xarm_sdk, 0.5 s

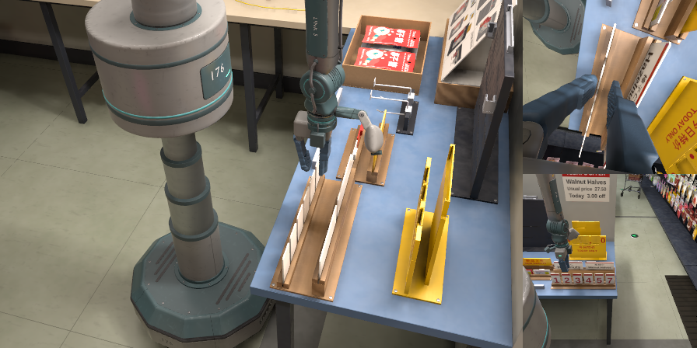R 464 -70 135, 0 0 -100, 99 14 0, 22. Base. Camera 807 -1028 1044, -34 65 -67, 90 43 -4
arm.set_servo_cartesian([463.6, -69.5, 134.6, 179.8, 0.1, 98.2])
arm.set_gripper_position(208)
base.move(0.0, 0.0, 0.0)

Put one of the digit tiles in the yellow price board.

arm.set_servo_cartesian([447.5, -67.8, 96.3, 179.8, 0.1, 98.2])
